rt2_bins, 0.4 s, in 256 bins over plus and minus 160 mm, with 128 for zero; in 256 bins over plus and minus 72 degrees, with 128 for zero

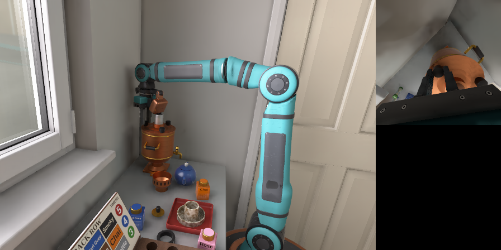R 666 93 243, 0 0 -100, -5 -100 0, 25. Camera -66 806 558, 54 -79 -30, -81 -58 8

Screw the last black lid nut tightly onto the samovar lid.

0 128 128 127 128 128 58 255
